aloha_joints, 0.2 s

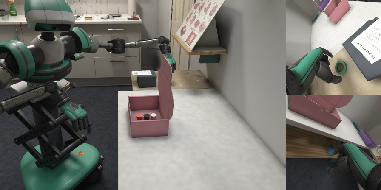R joints 30 64 -21 136 38 -76 46, 490 -222 810, 9 0 -100, 99 8 9, 32, tips 15 15 125, 15 79 125, 7 44 74, -10 40 66, -21 39 59. L joints 65 67 -33 74 97 -78 -59, 589 446 857, 10 8 -99, -58 81 1, 53, tips 15 -1 124, 15 -94 125, 6 -44 75, -10 -40 66, -21 -39 59. Torso joints 142. Base. Camera 1152 -879 1415, -44 79 -43, 87 49 1
[1.143, 1.164, -0.577, 1.298, 1.691, -1.361, -1.024, 0.55, 0.015, -0.001, 0.124, 0.015, -0.094, 0.125, 0.006, -0.044, 0.075, -0.010, -0.040, 0.066, -0.021, -0.039, 0.059, 0.528, 1.109, -0.367, 2.370, 0.669, -1.318, 0.808, 0.33, 0.015, 0.015, 0.125, 0.015, 0.079, 0.125, 0.007, 0.044, 0.074, -0.010, 0.040, 0.066, -0.021, 0.039, 0.059, 0.142, 0.000, 0.000, 0.000]

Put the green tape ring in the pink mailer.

[1.108, 1.166, -0.575, 1.296, 1.697, -1.332, -1.043, 0.55, 0.015, -0.001, 0.124, 0.015, -0.094, 0.125, 0.006, -0.043, 0.074, -0.010, -0.040, 0.066, -0.021, -0.039, 0.060, 0.529, 1.108, -0.367, 2.369, 0.668, -1.319, 0.807, 0.34, 0.015, 0.014, 0.124, 0.015, 0.079, 0.125, 0.007, 0.044, 0.074, -0.010, 0.040, 0.066, -0.022, 0.039, 0.059, 0.142, 0.000, 0.000, 0.000]
